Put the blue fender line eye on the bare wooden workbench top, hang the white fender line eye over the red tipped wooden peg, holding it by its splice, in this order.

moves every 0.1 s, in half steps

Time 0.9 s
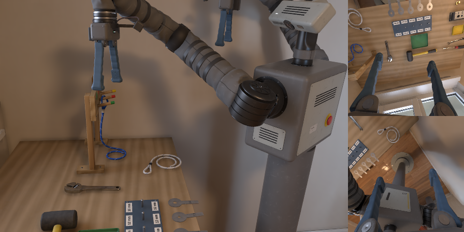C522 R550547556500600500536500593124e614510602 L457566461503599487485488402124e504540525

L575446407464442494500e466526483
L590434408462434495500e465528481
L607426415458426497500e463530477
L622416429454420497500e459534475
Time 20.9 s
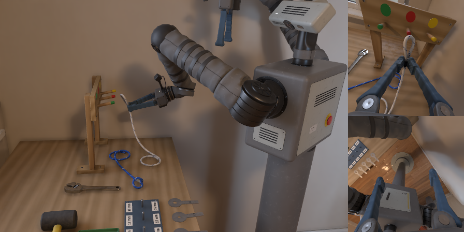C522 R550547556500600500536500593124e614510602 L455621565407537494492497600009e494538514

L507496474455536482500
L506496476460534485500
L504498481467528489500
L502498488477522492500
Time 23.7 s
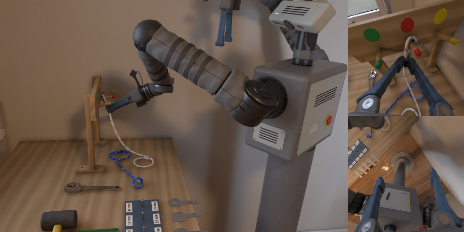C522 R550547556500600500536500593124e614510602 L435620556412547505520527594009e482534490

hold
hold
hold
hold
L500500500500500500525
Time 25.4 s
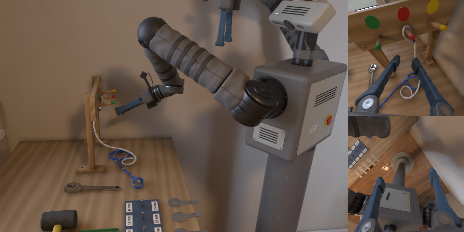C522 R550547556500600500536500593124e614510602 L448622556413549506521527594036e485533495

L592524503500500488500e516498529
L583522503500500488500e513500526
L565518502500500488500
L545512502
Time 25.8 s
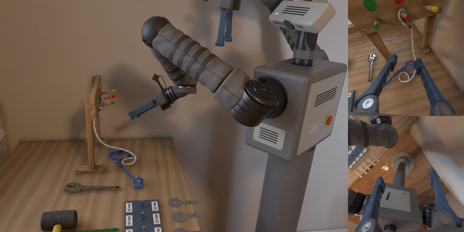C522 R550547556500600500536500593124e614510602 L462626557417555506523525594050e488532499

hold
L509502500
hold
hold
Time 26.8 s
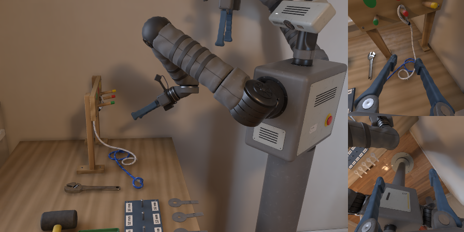C522 R550547556500600500536500593124e614510602 L464626557417556506523525594050e488532500

done
